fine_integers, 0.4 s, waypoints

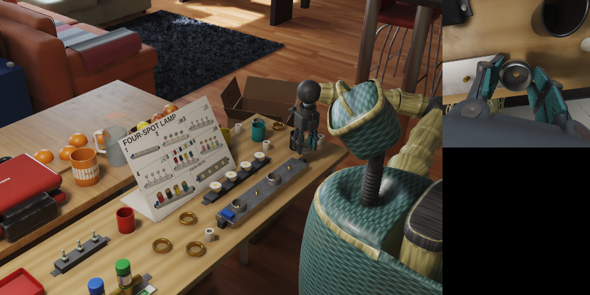R 503 -449 75, 0 -2 -100, -43 -90 2, 54. Base. Camera -327 1011 1120, 55 -64 -54, -76 -65 -1
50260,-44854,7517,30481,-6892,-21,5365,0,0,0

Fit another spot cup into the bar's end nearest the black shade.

52186,-36827,8336,31044,-4690,-70,4399,-1,1,-10
